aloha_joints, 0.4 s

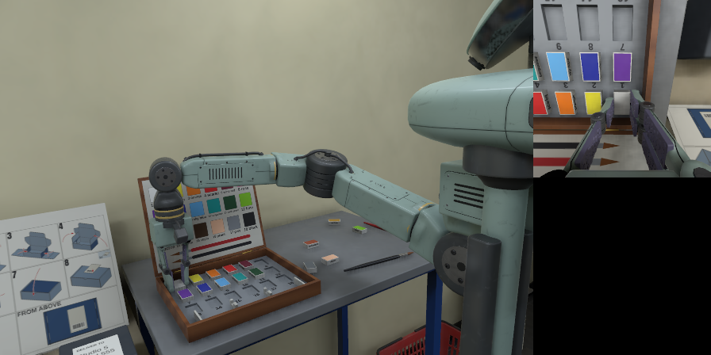R joints -10 107 -92 73 107 -93 76, 637 446 35, 0 0 -100, -12 99 0, 24. Torso joints 575. Base. Camera -176 548 422, 90 -38 -20, -40 -92 -6
[-0.172, 1.873, -1.603, 1.273, 1.868, -1.625, 1.332, 0.20, 0.575, 0.000, 0.000, 0.000]

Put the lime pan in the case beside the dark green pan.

[-0.176, 1.875, -1.598, 1.261, 1.875, -1.637, 1.326, 0.32, 0.575, 0.000, 0.000, 0.000]
